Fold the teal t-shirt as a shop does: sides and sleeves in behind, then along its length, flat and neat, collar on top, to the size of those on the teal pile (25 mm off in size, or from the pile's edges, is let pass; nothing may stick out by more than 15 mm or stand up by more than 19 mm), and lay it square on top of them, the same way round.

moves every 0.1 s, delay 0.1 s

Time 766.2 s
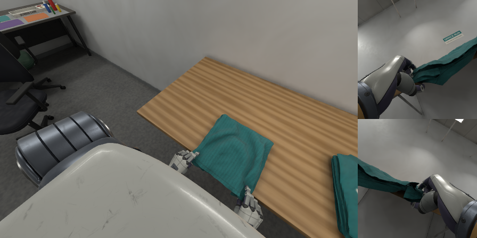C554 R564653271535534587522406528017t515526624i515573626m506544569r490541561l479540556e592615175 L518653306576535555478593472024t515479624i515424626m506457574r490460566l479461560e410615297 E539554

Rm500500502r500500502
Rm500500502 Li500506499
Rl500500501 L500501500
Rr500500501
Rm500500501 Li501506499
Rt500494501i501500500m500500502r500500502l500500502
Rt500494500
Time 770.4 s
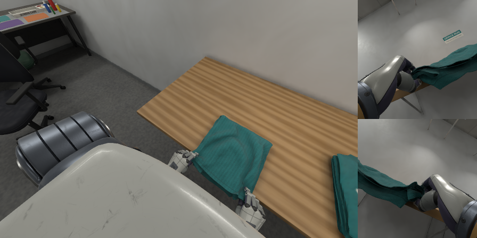C554 R563649271534538586524408531000t516540621i516559624m507544566r490540559l479540554e594612173 L518649306575538554476592469000t516459621i516439624m507456564r491459557l479460552e408613297 E539554

R500499500t501514495i503481493r500501498l500501498 Lt501487495i503520492m500499499l500499499
Rm500501498 Lr499499499
Rr499501499l500501499 Lr500498499
Rt501515495i504480492
Rr499501499
Rt501515494r500501499
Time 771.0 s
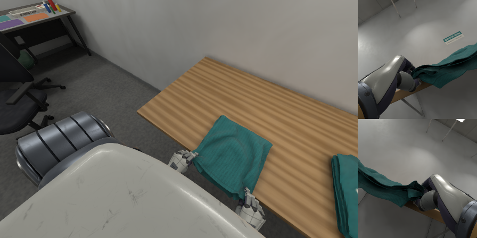C554 R563648271534537586523407530000t517540622i517559625m507545563r490542556l478541551e594613173 L517648306575537554476592470000t516458621i515439625m507455562r490457556l478458551e408613297 E539554

Rt500516494i501479491
hold
hold
Ri504478491
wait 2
Rt501516493
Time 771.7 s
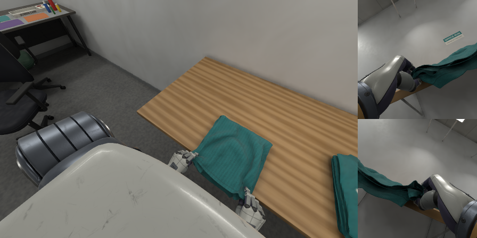C554 R563648271534537586523407530000t517541623i517559625m507545563r490543556l478542551e594612173 L517648306575537554476592470000t516458621i515439625m507455562r490457556l478458551e408613297 E539554

hold
R500498500499500501500 L500498500499500500500
R501495501498500502500 L501495501498500501500
R501492502497500502500 L501492502497500502500
R502491502497500502500 L502491502497500503500
R502489503497500503500 L502490503497500503500
